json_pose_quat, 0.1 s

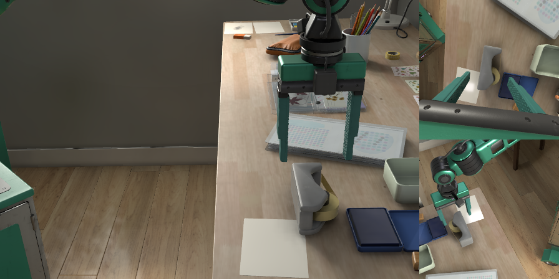R 743 537 124, 0 0 -100, 68 73 0, 97. Camera 1215 -126 569, -66 59 -46, 68 73 -4
{"arm": {"position": [0.743, 0.537, 0.124], "rotation": [0.000, -0.366, -0.931, 0.002], "gripper": 0.097}}

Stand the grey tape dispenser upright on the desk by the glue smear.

{"arm": {"position": [0.750, 0.542, 0.108], "rotation": [-0.002, -0.379, -0.925, -0.002]}}
